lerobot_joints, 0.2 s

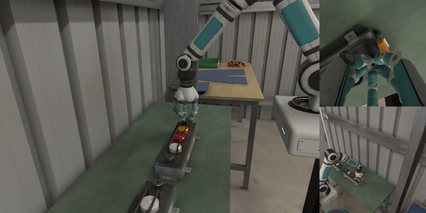R joints 10 22 118 0 40 166, 514 -81 84, 0 0 -100, -100 -6 0, 19, tips 0 -18 147, 17 -6 146, 10 14 146, -11 14 147, -16 -7 146. Torso joints 692. Base. Camera 338 824 490, 29 -89 -35, -95 -30 -4
{"j1.pos": 10.2, "j2.pos": 22.3, "j3.pos": 117.7, "j4.pos": 0.1, "j5.pos": 39.9, "j6.pos": 166.0, "grip.pos": 12, "thumb_x.pos": 0.0, "thumb_y.pos": -17.7, "thumb_z.pos": 146.6, "index_x.pos": 16.8, "index_y.pos": -5.8, "index_z.pos": 146.5, "middle_x.pos": 10.5, "middle_y.pos": 14.2, "middle_z.pos": 146.3, "ring_x.pos": -10.6, "ring_y.pos": 14.0, "ring_z.pos": 146.6, "little_x.pos": -15.7, "little_y.pos": -7.2, "little_z.pos": 146.3, "t1.pos": 691.6, "forward.pos": 0.0, "left.pos": 0.0, "turn_left.pos": 0.0}

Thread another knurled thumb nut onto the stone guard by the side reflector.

{"j1.pos": 10.3, "j2.pos": 21.4, "j3.pos": 117.8, "j4.pos": 0.0, "j5.pos": 40.7, "j6.pos": 155.0, "grip.pos": 11, "thumb_x.pos": 0.0, "thumb_y.pos": -17.1, "thumb_z.pos": 146.5, "index_x.pos": 15.6, "index_y.pos": -5.5, "index_z.pos": 146.0, "middle_x.pos": 8.1, "middle_y.pos": 13.2, "middle_z.pos": 146.3, "ring_x.pos": -9.5, "ring_y.pos": 14.1, "ring_z.pos": 146.5, "little_x.pos": -15.7, "little_y.pos": -6.2, "little_z.pos": 146.3, "t1.pos": 691.6, "forward.pos": 0.1, "left.pos": 0.1, "turn_left.pos": 0.0}
